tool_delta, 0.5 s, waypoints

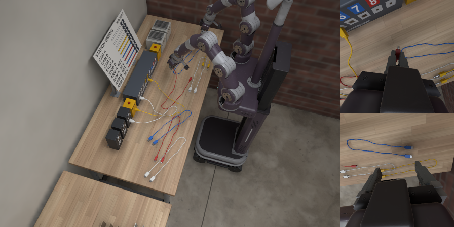R 222 1367 1495, -21 98 7, 29 0 96, 94. L 14 1457 1277, -22 94 27, 77 0 64, 12. Base. Camera 1551, 0 85 53, 100 0 0

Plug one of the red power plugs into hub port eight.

R500500500 L552466523520501449488 B500500500
